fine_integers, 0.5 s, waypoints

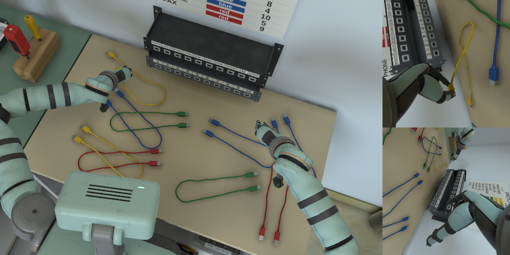R 534 -270 243, 63 -23 -74, 35 94 0, 60, tips 13 -11 103, 13 88 104, 5 37 62. L 646 268 105, 52 52 -68, -71 71 0, 4, tips 12 -27 104, 14 -49 105, 6 -37 56. Base. Camera 30 -172 1219, 41 11 -91, 33 -94 3
53365,-27027,24345,4331,23758,-1622,6010,1273,-1053,10324,1302,8759,10435,487,3675,6230,64591,26828,10501,-8995,21716,3928,396,1236,-2669,10384,1358,-4920,10478,561,-3729,5647,0,0,0

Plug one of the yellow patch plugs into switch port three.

53381,-27016,24349,4332,23755,-1625,5996,1258,-1031,10331,1366,8899,10427,479,3643,6237,64046,13861,12428,-3429,23375,1472,0,1358,-3833,10025,1501,-3845,10069,565,-3735,5302,9,19,6
